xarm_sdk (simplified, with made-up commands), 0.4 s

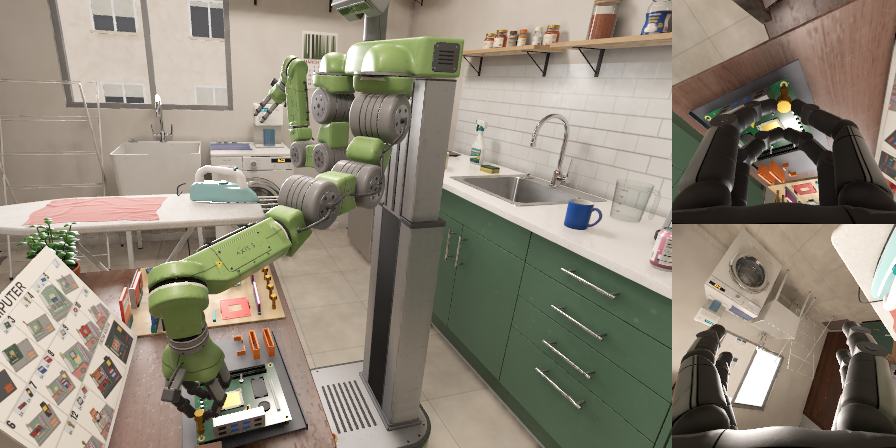R 221 -631 1255, 24 -75 -62, 74 56 -39, 126, tips 18 -74 147, 18 74 147, -18 74 147, -18 -74 147. L 505 502 837, -6 -16 -98, 92 -38 0, 12, tips 18 14 146, 18 -15 147, -18 -6 144, -18 6 144. Base. Camera 461 1096 1381, -28 -90 -34, -96 28 4
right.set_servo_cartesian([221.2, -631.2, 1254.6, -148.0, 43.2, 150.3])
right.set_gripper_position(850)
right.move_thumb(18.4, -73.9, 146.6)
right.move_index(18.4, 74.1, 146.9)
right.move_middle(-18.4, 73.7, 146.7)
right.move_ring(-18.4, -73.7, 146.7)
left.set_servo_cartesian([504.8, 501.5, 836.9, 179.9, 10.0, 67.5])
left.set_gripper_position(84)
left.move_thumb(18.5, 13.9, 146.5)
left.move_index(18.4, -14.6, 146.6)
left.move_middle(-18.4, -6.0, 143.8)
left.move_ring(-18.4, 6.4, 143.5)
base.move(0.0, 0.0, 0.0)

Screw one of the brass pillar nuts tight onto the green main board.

right.set_servo_cartesian([221.4, -631.0, 1254.7, -148.0, 43.2, 150.3])
right.move_thumb(18.4, -73.8, 146.7)
right.move_index(18.4, 74.0, 147.0)
right.move_middle(-18.4, 73.6, 146.7)
right.move_ring(-18.4, -73.6, 146.7)
left.set_servo_cartesian([505.6, 501.7, 832.1, 179.7, 10.4, 67.5])
left.set_gripper_position(0)
left.move_thumb(18.4, 4.9, 142.9)
left.move_index(18.4, -0.7, 141.4)
left.move_middle(-18.4, -1.3, 141.3)
left.move_ring(-18.4, 1.1, 141.3)
base.move(0.1, 0.1, 0.0)
